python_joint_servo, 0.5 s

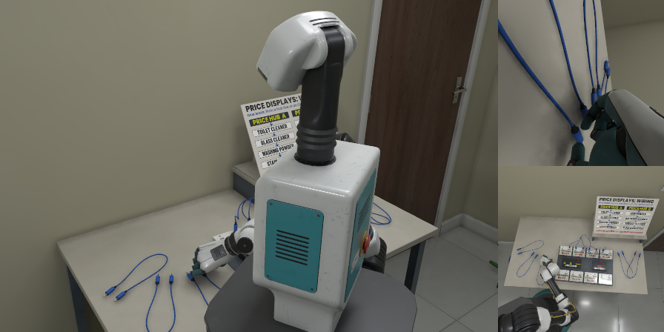R joints -20 22 113 33 -40 -70, 392 -301 10, 55 -33 -77, 51 86 0, 9, tips 18 30 106, 18 64 108, 6 44 74, -10 40 66, -22 39 59. Torso joints 430. Base. Camera -216 695 899, 38 -82 -42, -90 -43 2
arm.servo_j([-0.356, 0.384, 1.979, 0.575, -0.704, -1.228])
arm.gripper.move(0.009)
arm.move_thumb(0.018, 0.030, 0.106)
arm.move_index(0.018, 0.064, 0.108)
arm.move_middle(0.006, 0.044, 0.074)
arm.move_ring(-0.010, 0.040, 0.066)
arm.move_little(-0.022, 0.039, 0.059)
torso.move(0.430)
base.move(0.000, 0.000, 0.000)

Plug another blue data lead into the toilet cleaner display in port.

arm.servo_j([-0.351, 0.372, 1.947, 0.592, -0.681, -1.265])
arm.move_little(-0.021, 0.039, 0.059)
